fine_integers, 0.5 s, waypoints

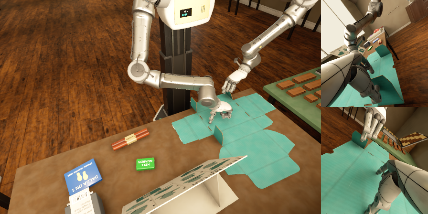R 539 -35 814, 0 0 -100, 9 100 0, 75, tips 9 -11 132, 17 113 134, 7 47 81, -11 43 72. L 417 85 860, 8 -27 -96, -30 91 -29, 23, tips 15 -23 122, 17 -78 123, 6 -47 80, -11 -44 72. Base. Camera 1080 -537 1595, -68 21 -70, 37 93 -8
53869,-3519,81354,1435,31348,20,7522,863,-1144,13195,1659,11290,13405,683,4705,8078,-1070,4337,7181,41749,8549,85955,-4795,30333,-4445,2300,1517,-2316,12232,1708,-7776,12341,646,-4697,8029,-1098,-4391,7170,0,0,0

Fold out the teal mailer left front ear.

53754,-3637,79893,1389,31407,276,6048,959,-567,13297,1620,10885,13501,684,4705,8085,-1106,4326,7102,41951,4721,82682,-4794,30626,-2707,2107,1518,-2525,12134,1698,-7739,12425,693,-4701,8040,-1098,-4413,7149,-4,-11,2
